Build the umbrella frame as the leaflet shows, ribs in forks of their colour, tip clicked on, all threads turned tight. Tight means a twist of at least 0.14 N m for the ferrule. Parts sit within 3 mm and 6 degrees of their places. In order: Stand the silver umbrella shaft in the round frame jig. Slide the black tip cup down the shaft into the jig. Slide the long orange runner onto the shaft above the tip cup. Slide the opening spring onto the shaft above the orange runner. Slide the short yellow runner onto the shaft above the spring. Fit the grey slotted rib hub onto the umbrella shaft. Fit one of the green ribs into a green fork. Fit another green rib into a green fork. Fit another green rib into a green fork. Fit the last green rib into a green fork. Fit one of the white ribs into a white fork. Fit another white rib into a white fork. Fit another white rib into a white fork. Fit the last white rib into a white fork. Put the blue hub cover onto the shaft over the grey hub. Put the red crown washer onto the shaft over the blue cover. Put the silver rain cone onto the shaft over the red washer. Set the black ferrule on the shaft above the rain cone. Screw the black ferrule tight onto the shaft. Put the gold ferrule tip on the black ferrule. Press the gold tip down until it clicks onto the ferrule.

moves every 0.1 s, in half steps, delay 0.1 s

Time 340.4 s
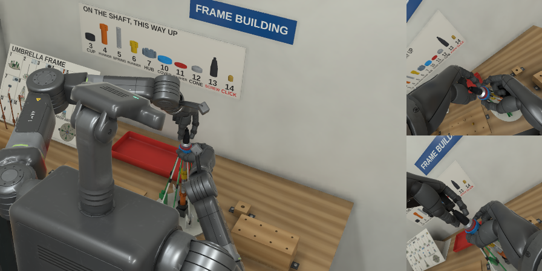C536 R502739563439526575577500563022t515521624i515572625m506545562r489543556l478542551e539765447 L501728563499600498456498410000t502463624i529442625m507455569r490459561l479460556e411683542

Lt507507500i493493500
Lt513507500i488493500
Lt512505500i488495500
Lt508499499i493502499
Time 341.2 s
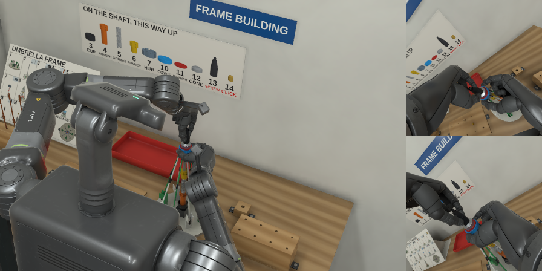C536 R502739563439526575577500563022t515521624i515572625m506545562r489543556l478542551e539765447 L501728563499600498456498410005t516466624i516438625m507455569r490459561l479460556e411683542

Lt498488497i503513496
Lt498488497
Lt498487497i504513496
Lt498486497i504513496
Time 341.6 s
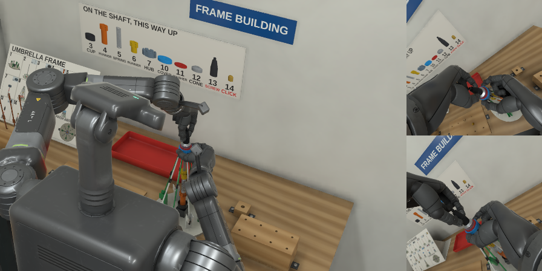C536 R502739563439526575577500563023t515521624i515572625m506545562r489543556l478542551e539765447 L501728563499600498456498410005t513466624i518438625m507455569r490459561l479460556e411683542

Lt498485497i503514496
hold
Lt501486498i499514496
Lt497498500i503504500
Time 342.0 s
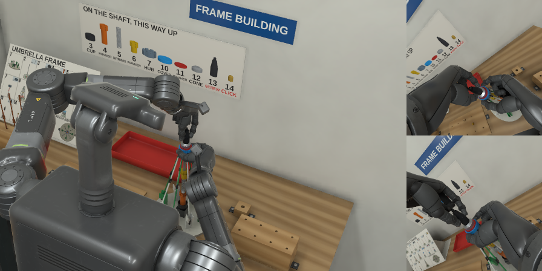C536 R502739563439526575577500563023t515521624i515572625m506545562r489543556l478542551e539765447 L501728563499600498456498410000t506463624i524440625m507455569r490459561l479460556e411683542

Lt496500500i505501500
Lt495502499i504499499
Lt498503500i501497499
Lt504506500i495494500
